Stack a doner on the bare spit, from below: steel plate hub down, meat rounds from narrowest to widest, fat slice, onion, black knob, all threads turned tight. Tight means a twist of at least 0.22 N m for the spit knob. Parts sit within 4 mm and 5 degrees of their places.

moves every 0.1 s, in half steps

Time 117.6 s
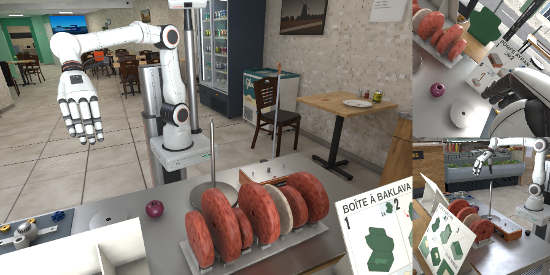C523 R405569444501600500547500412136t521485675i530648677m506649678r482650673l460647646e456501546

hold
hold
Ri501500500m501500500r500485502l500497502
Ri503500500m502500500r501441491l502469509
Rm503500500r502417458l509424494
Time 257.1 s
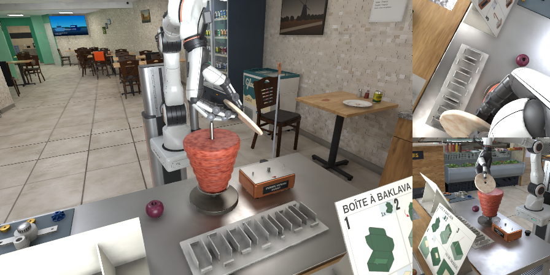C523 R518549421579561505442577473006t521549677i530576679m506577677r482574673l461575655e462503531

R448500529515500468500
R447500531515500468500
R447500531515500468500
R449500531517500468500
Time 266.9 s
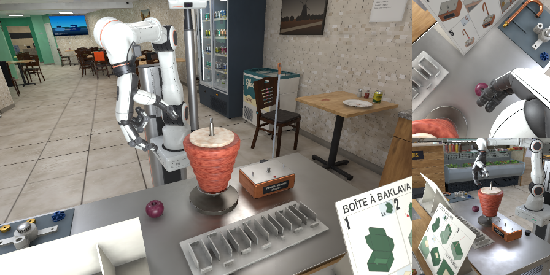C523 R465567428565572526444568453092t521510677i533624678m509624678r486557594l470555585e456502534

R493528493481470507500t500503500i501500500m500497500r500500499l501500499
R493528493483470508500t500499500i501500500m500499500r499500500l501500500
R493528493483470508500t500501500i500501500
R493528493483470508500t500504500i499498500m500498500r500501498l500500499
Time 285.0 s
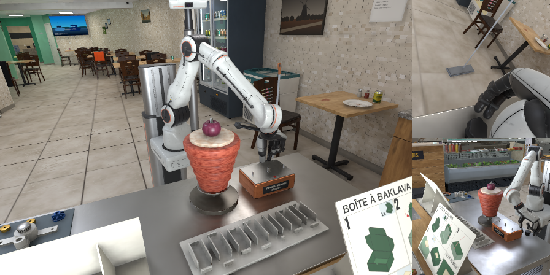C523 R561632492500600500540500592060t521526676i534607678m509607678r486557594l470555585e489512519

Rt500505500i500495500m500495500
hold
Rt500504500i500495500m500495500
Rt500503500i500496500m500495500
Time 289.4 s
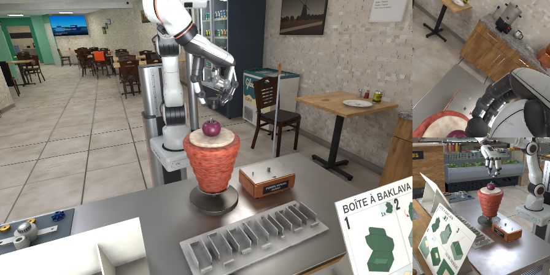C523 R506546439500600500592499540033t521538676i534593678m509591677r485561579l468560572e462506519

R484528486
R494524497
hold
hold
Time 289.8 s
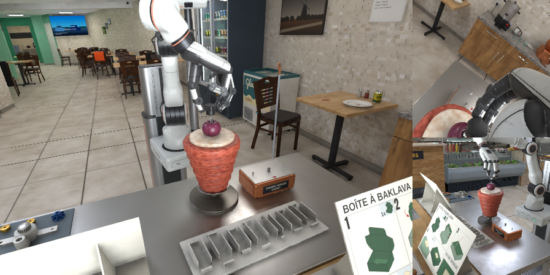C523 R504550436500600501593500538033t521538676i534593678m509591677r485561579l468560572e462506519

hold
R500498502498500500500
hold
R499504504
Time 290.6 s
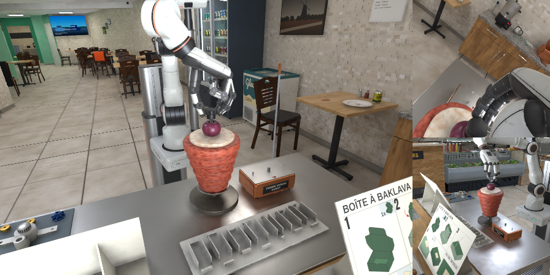C523 R504554437500600500593500537033t521538676i534593678m509591677r485561579l468560572e461506521

R500512502
R498510502
hold
hold
R498502502500532500500
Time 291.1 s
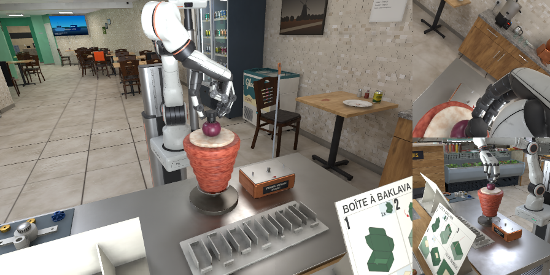C523 R504555437500600500593500537033t521538676i534593678m508591677r485561579l468560572e461506521

R498502502500566500500
R497502504498580500500t503517496
R497502504496582499500
R497502504496582499500
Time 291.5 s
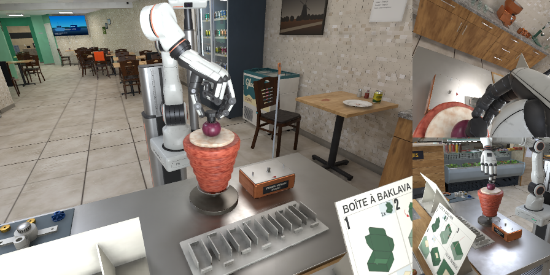C523 R504556437499600501599501485033t521538676i534592677m508591677r485561579l468560572e459502538

R497502504496578497500
R497502504496572499500
R499500504496568499500
R499500504496562499500
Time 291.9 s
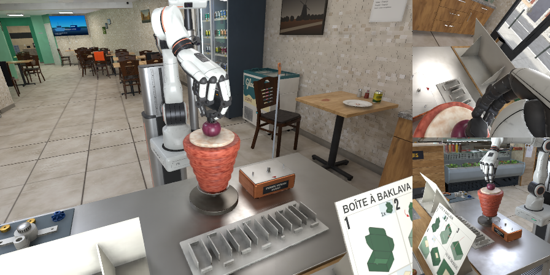C523 R504556437500600501576501435033t521538676i534592678m508591677r485561579l468560572e457502555

R499500504496558499500
R499500504498558502500
R499500504498560502500
R500500502498558500500
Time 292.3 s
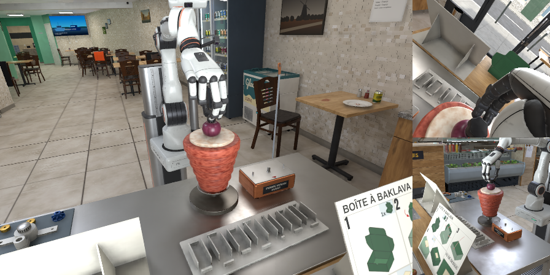C523 R504556437500600501546500411033t521538676i534593678m508591677r485561579l468560572e453503562

R500500502498558500500
R500500502498560502500
R502500502500566502500
R502500500500570500500
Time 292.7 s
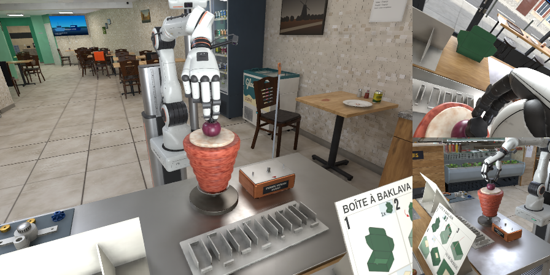C523 R504556437501600500496500400033t521538676i534593678m508592677r485561579l468560572e451503561

R500500500500574500500
R502500500500584502500
R502500500502592502500
R502500498502594500500
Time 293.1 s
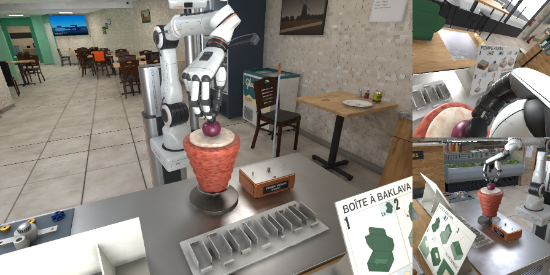C523 R503556438501600499439500421033t521538676i534593678m508591677r485561579l468560572e456501550

R502500498502592500500
R502500498502588500500
R502500498504582501500
R502500498504564501500
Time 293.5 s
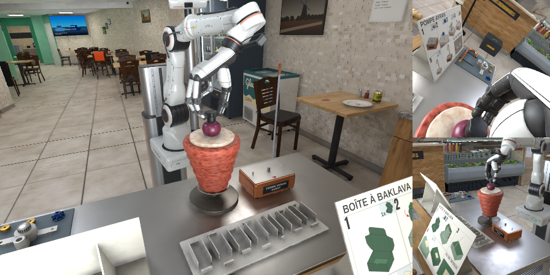C523 R504556438501600498403500475033t521538676i534593678m508592677r485561579l468560572e470504532

R502502498502532500500t505516496i498490497m500491497
hold
hold
hold
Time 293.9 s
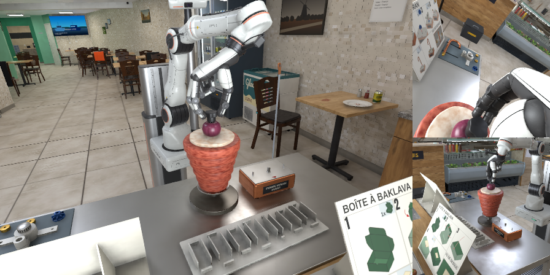C523 R504556438500600499401500489033t521538676i533593678m508592677r485561579l468560572e473505528

Rt502509499i499494499m500495499
Rt500501500i500499500m500499500
Rt500499500i500501500m500501500
Rt500498500i500501500m500501500
Rt500498500i500502500m500502500
Rt500497500i500502500m500502500
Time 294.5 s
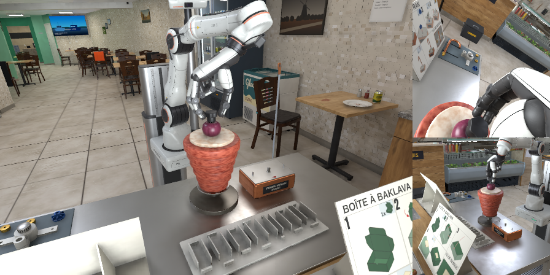C523 R504556437500600499401500489038t521536676i533596678m508594678r485561579l468560572e473505528

Rt500495500i500506500m500508500r500499502l500499502
Rm501509500r500497509l501496505
Rt501497500r500499507l501497509
Rm501501500r500499504l501499504
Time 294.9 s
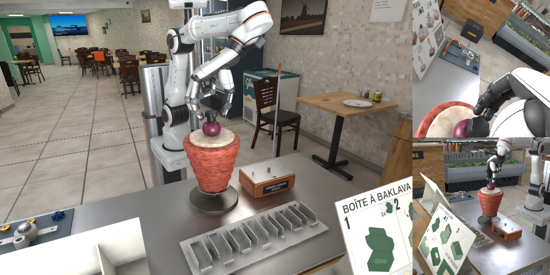C523 R504556437500600499401500489050t521531676i533602678m509603678r485558586l469556578e474505528

R496498501500486500500m500499500r500500503l501500502
R496496501502456500500r500501504l501500502
R498496502500430500500r500501504
R497494504498416500500r500500503l500500502
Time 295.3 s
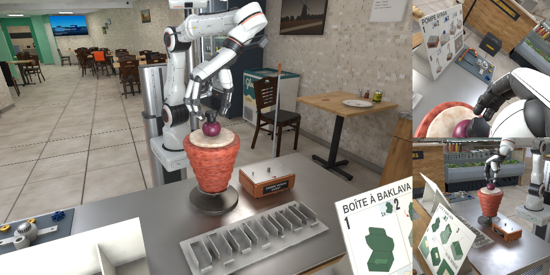C523 R504556437500600501408500460050t521531676i533602678m509603678r486559590l469556581e468503535

R497494504498410500500l500500502
R497494504498406500500r500499502
R500496502496406499500l501500502
R498496502496410497500r500499501l501499501
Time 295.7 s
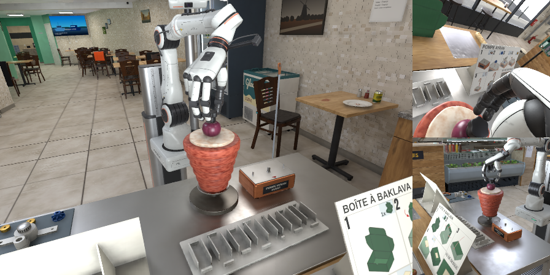C523 R504556437499600501455501411050t521531676i533602678m509603678r486558593l469556584e455502552

R498496502496420497500r500499501l501499501
R498496502496426497500
R498498502496432497500
R498498502498438498500
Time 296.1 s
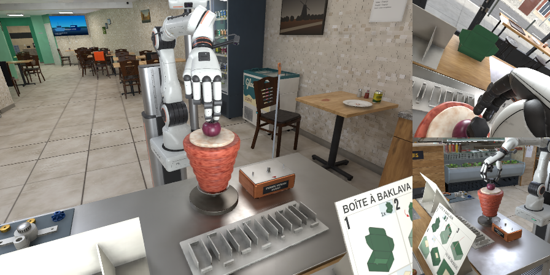C523 R504556437499600501504501400050t521531676i533602678m509603678r486557594l470555585e451503562

R498498502498442498500
R498496500498444498500
R498498500498444498500
R498498500498442498500
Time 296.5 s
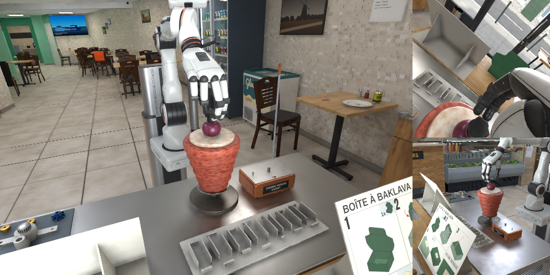C523 R504556438499600500551500414050t521531676i533602678m509603678r486557594l470555585e454503562

R498498500500442498500
R498498500500440500500
R498500500502434500500
R500500500502432498500
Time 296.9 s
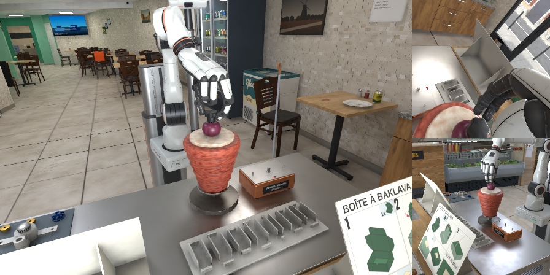C523 R504556438499600499584500446050t521531676i533602678m509603678r486557594l470555585e457502553

R500500498502428498500
R500500500504424501500
R498500500504418501500t500501500i500498500m500499500
R498500500504418501500t500504500i500495500m500495500
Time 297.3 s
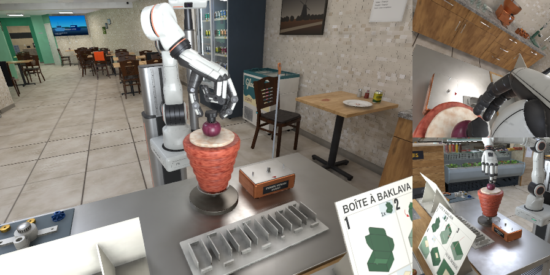C523 R504555437500600498600500500050t521531676i533601678m509602678r486557594l470555585e459502536

R500500498504424501500i500495500
R502500498504450501500i500495500m500495500
Rt500503500i500495500m500495500
R499498504504496501500i500495500m500495500
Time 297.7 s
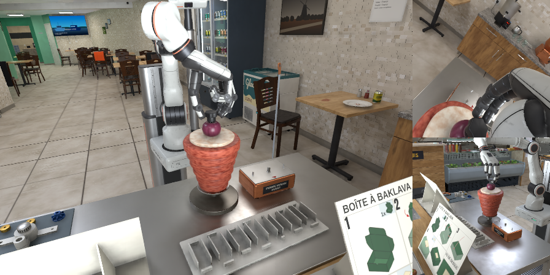C523 R504556437501600498593500537039t522535676i533594678m509596678r486557594l470555585e461505522

R499498504504502501500t500503500i500495500m500495500
R498500502502526500500t500498500i500500499m500495500
R498500502500556500500t500501500i500498500m500499500
R497498504498576500500t501509499i499495499m500498499r500500498l500501498
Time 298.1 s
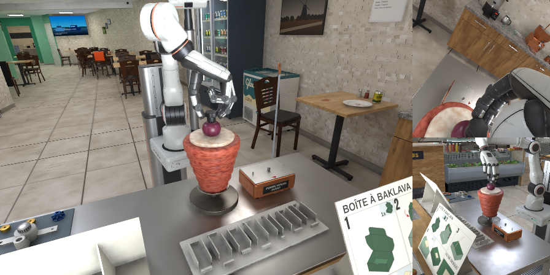C523 R504556437500600500597500525037t521534676i534593678m509592678r486557594l470555585e460504527

R498498502498582500500t502516497i499491498m500494497r500500496l501500496
R498498502496582499500t502519496i499490497m499491496r500500496l501501496
R498498502494578499500r500500496l501501496
R498496502494574497500t502519496i498489498m499490497r500500496l501501496
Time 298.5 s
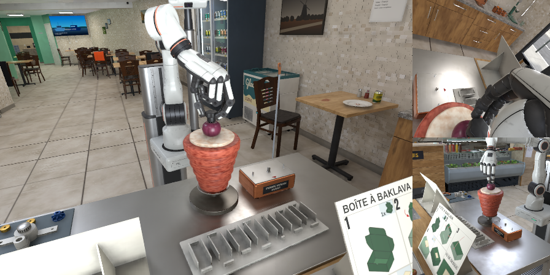C523 R504556437499600501592501460033t520537676i534591678m508592677r486557589l470556580e458501546

R498496502494570497500t503519496m500490497r500501496
R498496502496564499500i498489497r500501496l500501497
R498498502496560501500r500501496l500501497
R498498502496558501500
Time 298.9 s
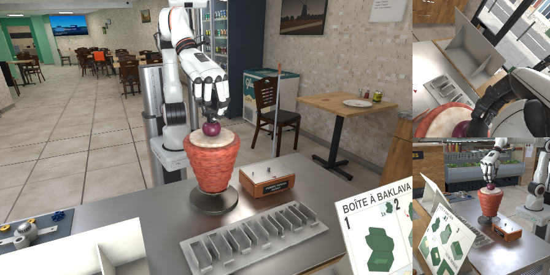C523 R504556437500600501561501421033t520537677i534591679m509591678r486558584l470558575e455502559

R498496502496558499500r500501497l500501497
R498496502498558500500
R498496502498558502500r499502498l500501498
R500496502498558502500
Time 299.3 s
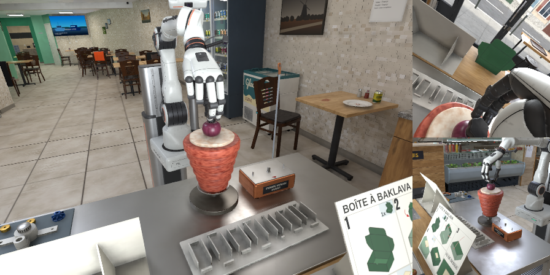C523 R504556437501600501523500403033t521537677i534591679m509592678r486559581l469559573e452503563

R500496502498562500500
R498496500498570500500r500502499
R498496500500574502500
R500496500500582502500
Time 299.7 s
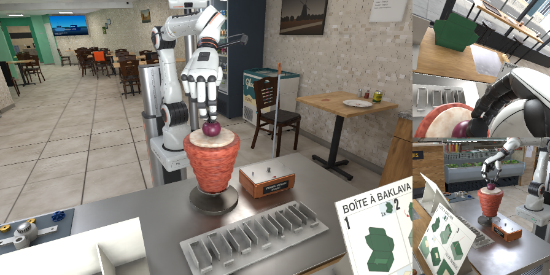C523 R504556437501600500472500404033t521537677i534591679m509591678r486561580l469559572e452502557

R500496500500590500500
R500496500500594500500
R500496500502592502500
R500496500504588503500
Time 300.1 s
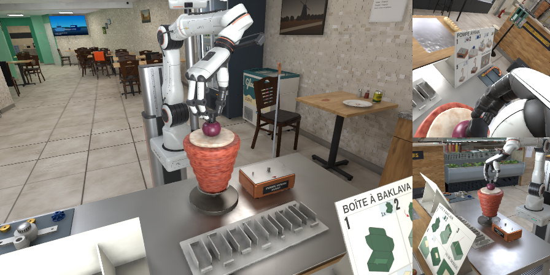C523 R504556437501600498423500437033t521537677i534591679m509592678r486561580l469559572e463502542

R500496500504584501500
R500498500502570500500
R502498500502540500500
hold
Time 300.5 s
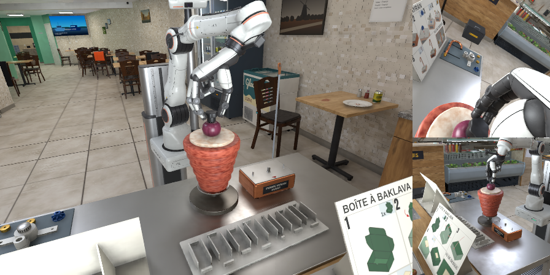C523 R504556437500600499401500489033t520538677i534591679m509592678r486561580l469559572e473505528

hold
Rt504516496i498489497m500491497
Rt502507499i499495499m500496499
Rt499500500i500501500m500501500
Rt500499500
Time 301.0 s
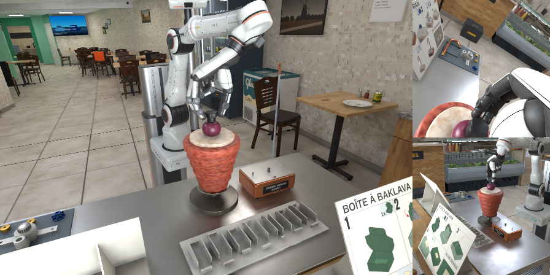C523 R504556437500600500401500489036t520537677i534593679m509594679r486561580l469559572e474505527

Rt500498500i500501500m500501500
Rt500498500i500501500m500501500
Rt500496500i500503500m500503500
Rt501493500i499510499m500509499r500497504l501498505
Rt501496500m500509499r500498504l500498505
